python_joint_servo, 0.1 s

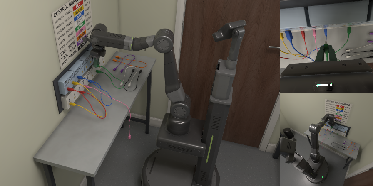R joints -7 23 61 -2 85 7, 592 -8 234, 17 -1 -98, -1 -100 1, 13. Torso joints 274. Base. Camera -84 1382 1177, 22 -77 -60, -96 -29 1
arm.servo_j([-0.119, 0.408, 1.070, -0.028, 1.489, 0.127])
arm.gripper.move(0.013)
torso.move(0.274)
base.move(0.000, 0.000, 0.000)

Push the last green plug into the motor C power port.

arm.servo_j([-0.116, 0.470, 1.036, -0.024, 1.458, 0.127])
arm.gripper.move(0.000)
